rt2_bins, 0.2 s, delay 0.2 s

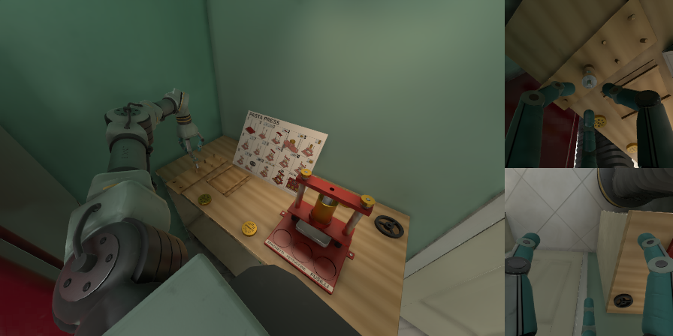R 399 -287 191, 0 0 -100, 37 93 0, 142, tips 0 -82 147, 71 41 147, -71 41 147. L 379 736 139, 0 -1 -100, 100 -9 0, 46, tips 0 31 146, 27 -15 146, -27 -16 146. Base. Head 44 39. Camera 87 61 594, 56 53 -64, 69 -72 0

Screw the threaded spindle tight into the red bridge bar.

0 128 128 128 128 128 128 0 128 128 128 128 128 128 128 128 128 128 128 128 128 128 130 172 128 128 128 128 128 128 128 128 128 128 128 128 128 128
